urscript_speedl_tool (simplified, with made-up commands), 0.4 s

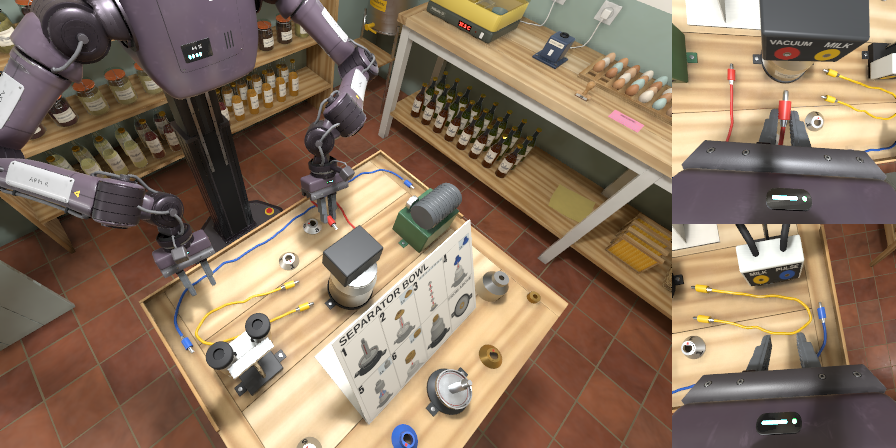R -261 738 305, 23 90 -38, -81 -4 -58, 36. L 29 712 494, 14 90 -42, -82 -13 -56, 16. Base. Camera 867, 6 83 55, 100 -7 0

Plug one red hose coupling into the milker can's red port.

right: speedl(in_tool([0.000, 0.001, 0.000, 0.00, 0.00, 0.00]), a=5)
right: rq_move(172)
left: speedl(in_tool([0.049, 0.015, 0.015, 0.14, 0.03, -0.28]), a=5)
left: rq_move(255)
set_base([0.000, 0.000, 0.000])
